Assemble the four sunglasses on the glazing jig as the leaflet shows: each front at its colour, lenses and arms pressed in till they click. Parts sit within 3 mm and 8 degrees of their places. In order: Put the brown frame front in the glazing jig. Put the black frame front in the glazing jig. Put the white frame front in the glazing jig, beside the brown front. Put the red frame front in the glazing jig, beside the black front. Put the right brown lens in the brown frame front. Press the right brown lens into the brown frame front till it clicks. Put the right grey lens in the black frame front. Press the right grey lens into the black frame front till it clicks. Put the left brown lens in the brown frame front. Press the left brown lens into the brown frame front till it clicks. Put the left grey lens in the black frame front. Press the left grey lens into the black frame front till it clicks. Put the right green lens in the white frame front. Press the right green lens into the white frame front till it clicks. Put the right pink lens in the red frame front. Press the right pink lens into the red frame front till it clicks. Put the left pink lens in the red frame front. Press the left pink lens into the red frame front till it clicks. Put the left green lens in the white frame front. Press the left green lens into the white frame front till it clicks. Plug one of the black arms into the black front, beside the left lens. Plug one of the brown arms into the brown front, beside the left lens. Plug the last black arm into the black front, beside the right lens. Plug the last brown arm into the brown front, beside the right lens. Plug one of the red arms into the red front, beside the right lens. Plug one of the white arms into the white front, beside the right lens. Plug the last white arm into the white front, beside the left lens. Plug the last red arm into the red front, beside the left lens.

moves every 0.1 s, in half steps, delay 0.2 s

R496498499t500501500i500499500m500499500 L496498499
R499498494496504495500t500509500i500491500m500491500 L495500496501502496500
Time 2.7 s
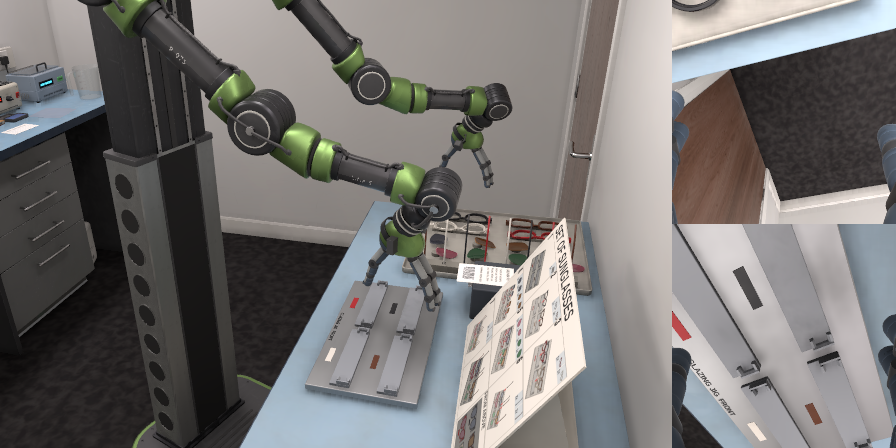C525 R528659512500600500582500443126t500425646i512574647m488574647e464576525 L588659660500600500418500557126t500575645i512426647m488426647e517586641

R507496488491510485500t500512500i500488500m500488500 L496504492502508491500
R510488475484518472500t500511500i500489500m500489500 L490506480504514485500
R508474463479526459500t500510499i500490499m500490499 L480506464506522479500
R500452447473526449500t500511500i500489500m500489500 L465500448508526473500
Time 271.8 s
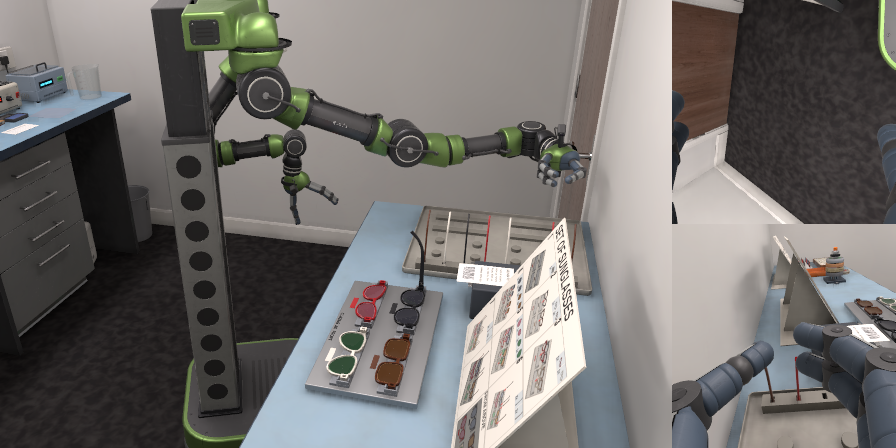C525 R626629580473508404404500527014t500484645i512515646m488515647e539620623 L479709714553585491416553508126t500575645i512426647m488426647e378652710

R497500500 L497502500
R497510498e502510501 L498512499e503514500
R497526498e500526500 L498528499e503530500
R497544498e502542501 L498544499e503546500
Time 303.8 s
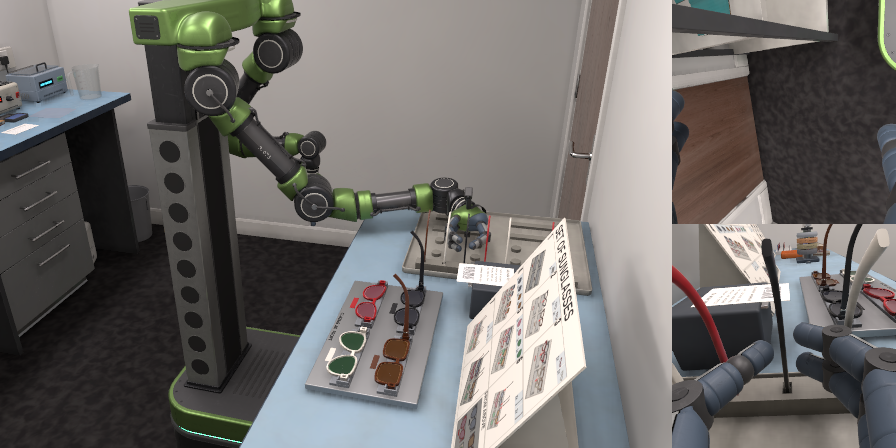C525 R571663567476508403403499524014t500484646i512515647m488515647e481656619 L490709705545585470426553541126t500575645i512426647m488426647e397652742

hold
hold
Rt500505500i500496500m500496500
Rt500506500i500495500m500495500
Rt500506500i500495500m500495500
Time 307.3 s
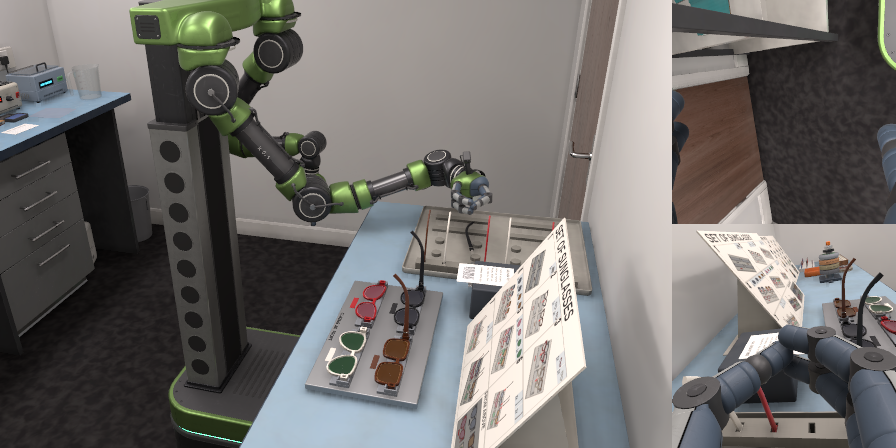C525 R574637570493501400401513507000t500497643i512505645m488505645e477659620 L490709705544584470426553541126t500575645i512426647m488426647e397652742

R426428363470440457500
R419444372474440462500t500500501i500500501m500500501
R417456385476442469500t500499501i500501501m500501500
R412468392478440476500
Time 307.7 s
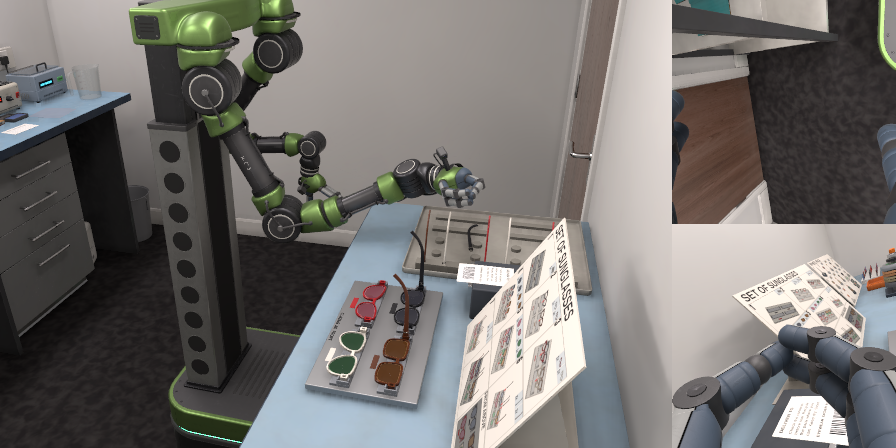C525 R565625548522486403410534474000t500497644i512505645m488506646e458669611 L490709705544585470426553541126t500575645i512426647m488426647e397652742

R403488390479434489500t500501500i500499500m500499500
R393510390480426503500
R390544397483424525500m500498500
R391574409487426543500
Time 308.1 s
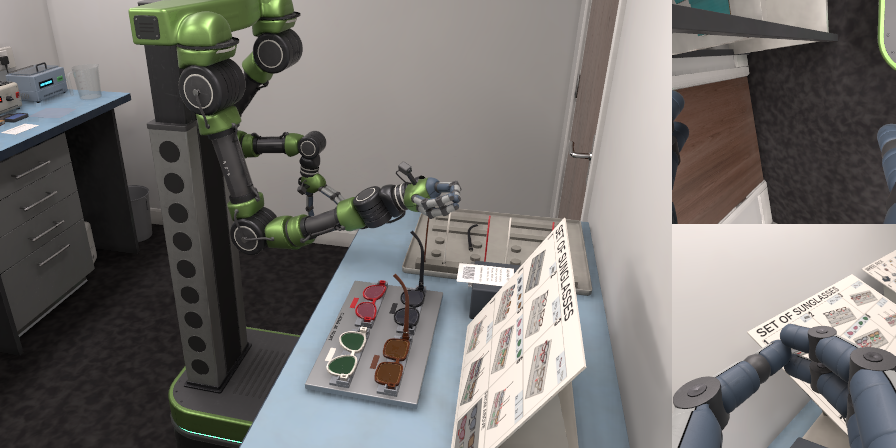C525 R552621531551471419428537441000t500496645i512506646m488506646e441673607 L490709705544585470426553541126t500575645i512426647m488426647e397652742

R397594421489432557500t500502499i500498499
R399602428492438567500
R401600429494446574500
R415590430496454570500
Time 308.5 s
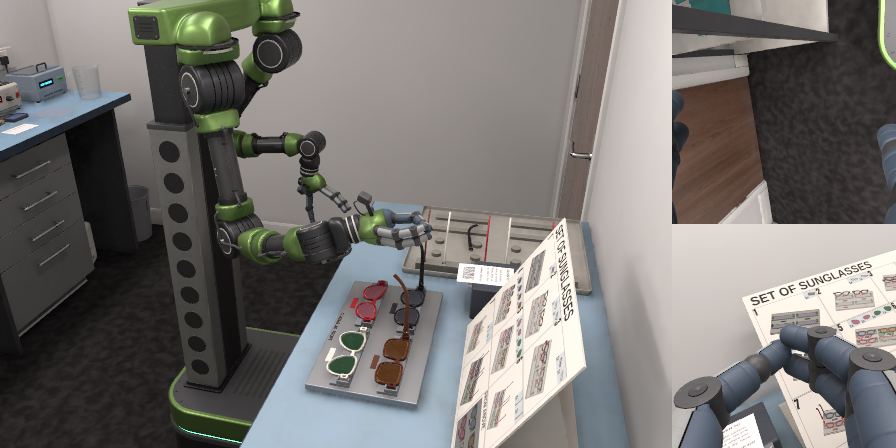C525 R536634518584485448450516415000t500496645i512506646m488506646e436673600 L490709705545584470426553541126t500575645i512426647m488426647e397652742

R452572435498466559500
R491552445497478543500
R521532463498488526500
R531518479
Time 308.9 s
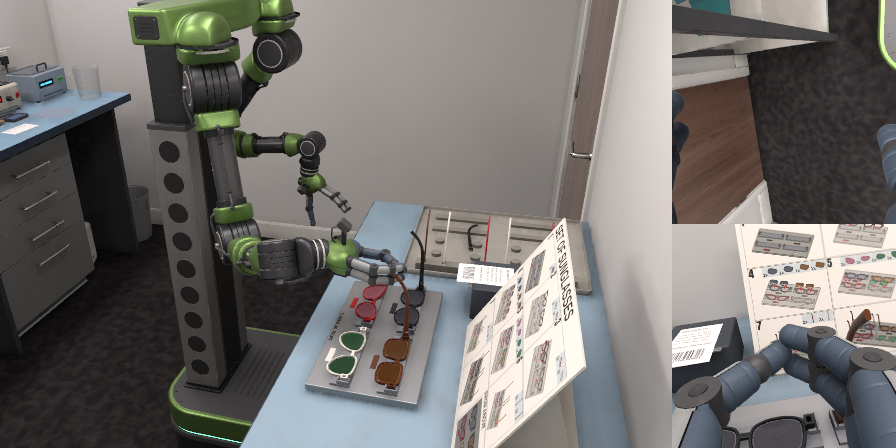C525 R527648507593514467466500406000t500497645i512506646m488506646e438669584 L490709705545584470426553541126t500575645i512426647m488426647e397652742

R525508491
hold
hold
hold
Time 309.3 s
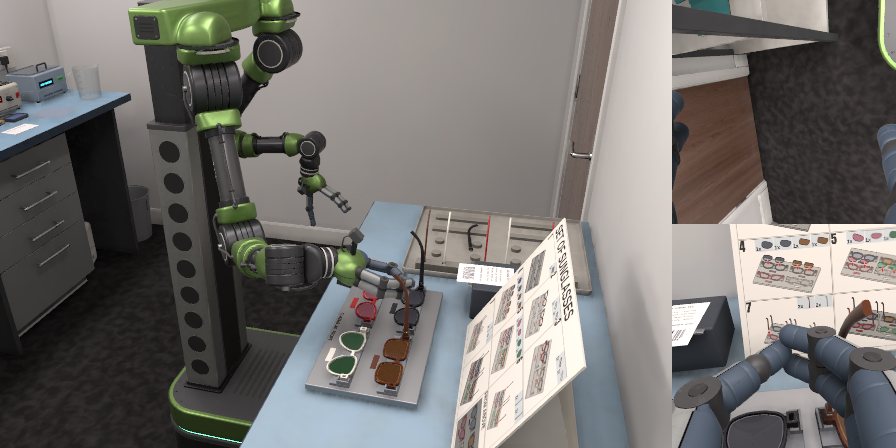C525 R531651504593519469469497405000t500497645i512506646m488506646e441667580 L490709705545585470426553541126t500575645i512426647m488426647e397652742

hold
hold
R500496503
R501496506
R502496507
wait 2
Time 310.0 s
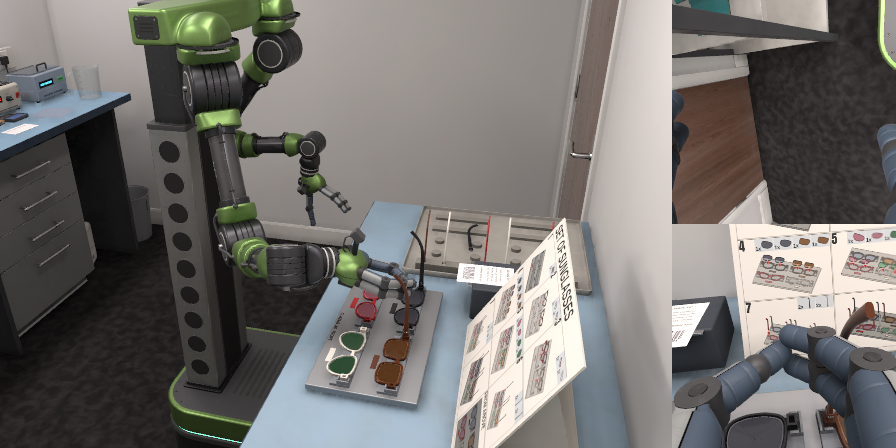C525 R531650504593519469469497405000t500497645i512506646m488506646e441667580 L490709705545585471426553541126t500575645i512426647m488426647e397652742

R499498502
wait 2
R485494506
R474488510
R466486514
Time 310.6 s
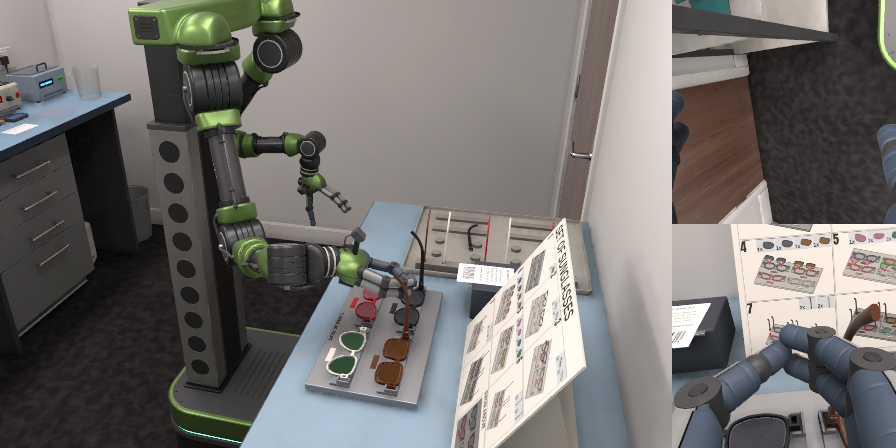C525 R531650505593519469469497405000t500497645i512506646m488506646e441667580 L490709705545585471426553541126t500575645i512426647m488426647e397652742

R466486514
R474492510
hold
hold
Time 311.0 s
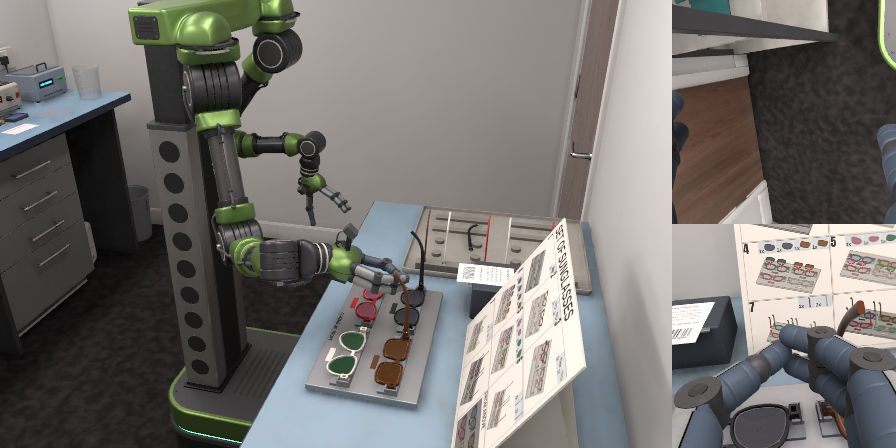C525 R526649506593519469469497405000t500497645i512506646m488506646e439668582 L490709705545585470426553541126t500575645i512426647m488426647e397652742

R499498502
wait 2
Rt500498501i500502501m500502501
Rt500485505i500514504m500516505
Rt500456508i500541507m500538507
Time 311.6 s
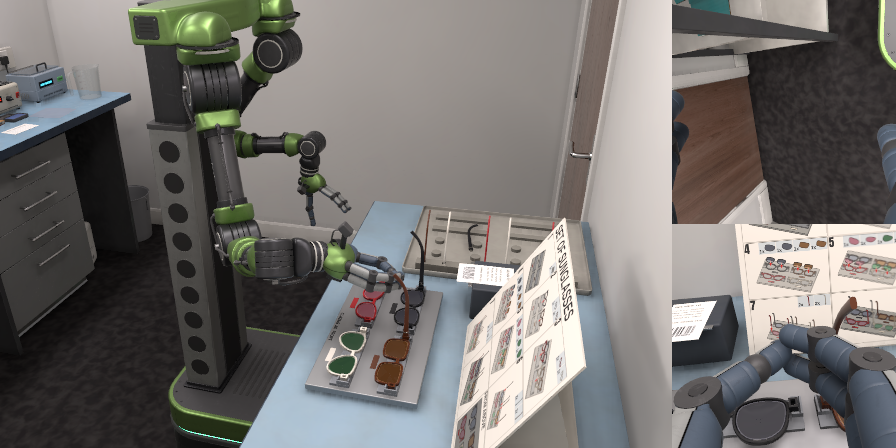C525 R525648507593519469469497405000t500496645i512506646m488506647e438668582 L490709705545585470426553541126t500575645i512426647m488426647e397652742

Rt500442503i500552503m500559500
Rt500452498i500552496m500547497
Rt500472495i500533494m500529495
Rt500482494i500519495m500516495
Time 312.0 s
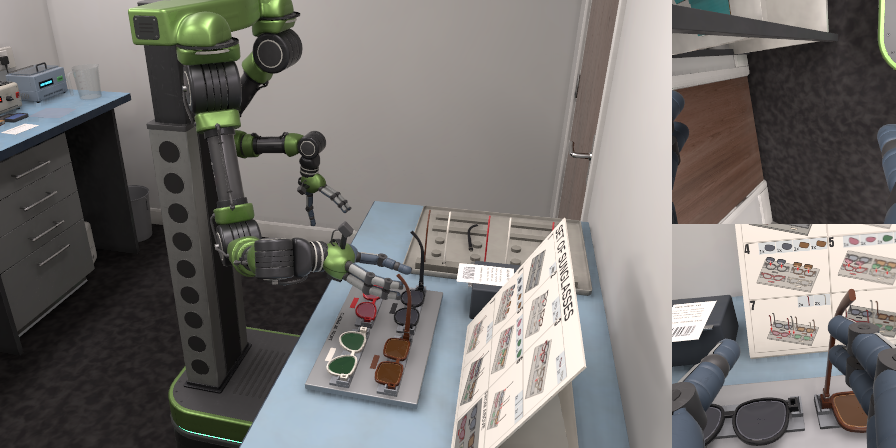C525 R525648507593519469469497405097t500443651i512555652m488558651e438668582 L490709705545585470426553541126t500575645i512426647m488426647e397652742

Rm500509497
hold
Rt500507499i500492499m500494499
R496496502t500512500i500489500m500489500
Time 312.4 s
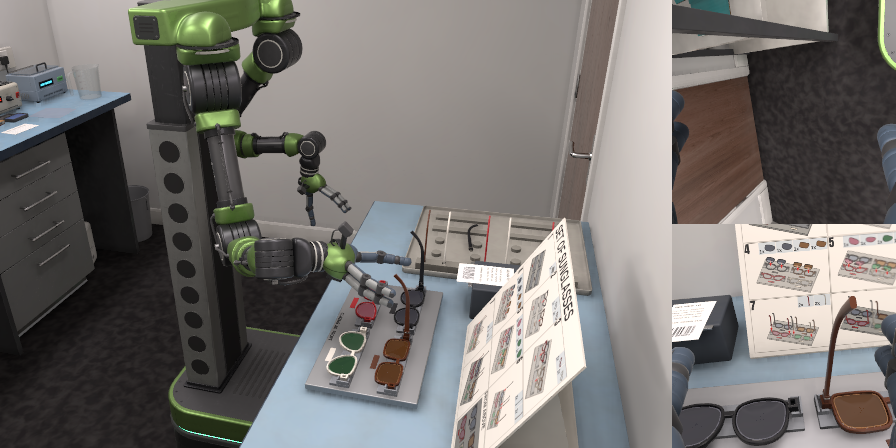C525 R525648507593519469469497405126t500426646i512573647m488573647e438668582 L490709705545585470426553541126t500575645i512426647m488426647e397652742

R495496504t500512500i500489500m500489500
R494496505t500511500i500489500m500489500
R494496505t500511500i500489500m500489500
R492496504t500511500i500489500m500489500
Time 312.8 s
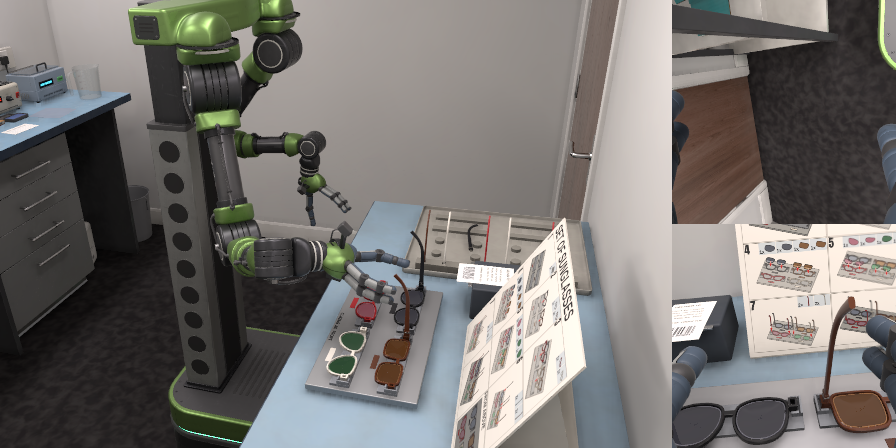C525 R525648507593519469469497405104t500439646i512560647m488560647e438668582 L490709705545585471426553541126t500575645i512426647m488426647e397652742

R492496504t500511500i500489500m500489500
R492496504t500511496i500489497m500489497
R492496504t500511492i500489493m500489493
R492496504t500513486i500488487m500488487
